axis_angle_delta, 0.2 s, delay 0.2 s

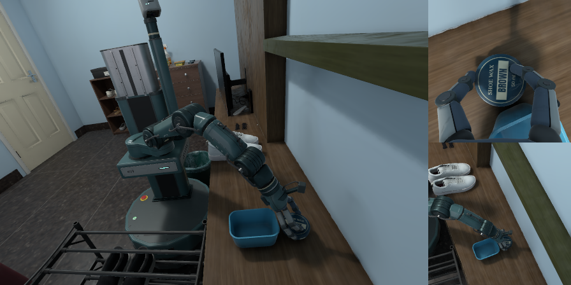R 451 576 46, 26 51 -82, 93 -35 8, 60, tips 0 -41 122, 10 21 122, -10 45 123. Camera 839 421 544, -88 -10 -47, -3 99 -15

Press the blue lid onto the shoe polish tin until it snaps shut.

position: 0.3 2.1 -2.1; rotation: 0.93 -0.36 0.01 2.7; gripper: 4.8; thumb: 0.0 0.4 0.0; index: 0.0 0.4 0.1; middle: 0.0 -1.0 0.0
